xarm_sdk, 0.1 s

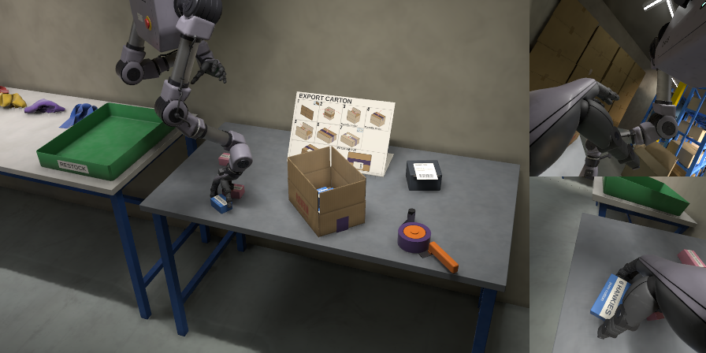R 28 -205 809, -22 -20 -96, -15 97 -17, 89, tips 15 -5 124, 25 99 126, 5 99 125, -11 40 66, -27 37 59. L 112 15 1224, -75 -64 -18, -53 74 -42, 96, tips 15 12 123, 26 -104 125, 5 -107 125, -16 -107 121, -40 -102 103. Base. Camera -645 -1880 2043, 39 75 -54, 87 -50 -7
right.set_servo_cartesian([28.3, -204.8, 809.4, -170.0, -14.1, -173.5])
right.set_gripper_position(790)
right.move_thumb(15.3, -5.0, 124.5)
right.move_index(25.3, 99.2, 125.7)
right.move_middle(5.0, 99.1, 125.1)
right.move_ring(-11.3, 40.0, 65.7)
right.move_little(-27.0, 37.5, 59.3)
left.set_servo_cartesian([111.6, 15.1, 1224.1, -113.6, -62.5, 151.7])
left.set_gripper_position(850)
left.move_thumb(15.1, 12.1, 123.1)
left.move_index(25.8, -104.4, 124.8)
left.move_middle(5.0, -106.5, 125.0)
left.move_ring(-16.1, -106.5, 121.3)
left.move_little(-39.7, -101.9, 103.1)
base.move(0.0, 0.0, 0.0)

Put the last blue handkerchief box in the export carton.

right.set_servo_cartesian([29.3, -205.3, 804.4, -169.9, -13.8, -173.5])
right.set_gripper_position(637)
right.move_thumb(15.3, 5.0, 124.5)
right.move_index(24.3, 90.2, 125.8)
right.move_middle(5.0, 88.1, 125.1)
right.move_ring(-11.4, 40.0, 65.6)
right.move_little(-27.1, 37.7, 59.2)
left.set_servo_cartesian([111.6, 15.0, 1224.1, -113.5, -62.5, 151.7])
left.move_thumb(15.2, 12.1, 123.2)
left.move_index(26.2, -106.1, 124.1)
left.move_middle(5.0, -106.3, 125.0)
left.move_ring(-16.2, -105.9, 122.0)
left.move_little(-39.3, -102.3, 103.6)
